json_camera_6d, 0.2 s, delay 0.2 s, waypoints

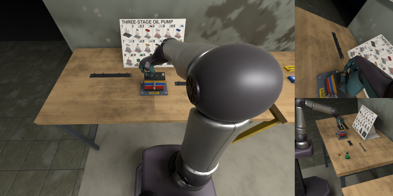R -4 -129 671, 0 57 82, -72 -57 40, 3, tips 19 34 106, 19 59 108, 7 45 69, -10 42 62, -22 40 56. Camera 594, 0 -57 -82
{"arm": {"position": [-0.004, -0.129, 0.671], "rotation": [-0.692, 0.591, -0.415, -0.722, -0.567, 0.397], "gripper": 0.003, "thumb": [0.019, 0.034, 0.106], "index": [0.019, 0.059, 0.108], "middle": [0.007, 0.045, 0.069], "ring": [-0.010, 0.042, 0.062], "little": [-0.022, 0.040, 0.056]}}

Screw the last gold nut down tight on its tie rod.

{"arm": {"position": [-0.004, -0.129, 0.671], "rotation": [-0.692, 0.592, -0.413, -0.721, -0.570, 0.394], "gripper": 0.005, "thumb": [0.011, 0.033, 0.105], "index": [0.026, 0.061, 0.107], "middle": [0.007, 0.045, 0.068], "ring": [-0.010, 0.042, 0.061], "little": [-0.021, 0.040, 0.055]}}
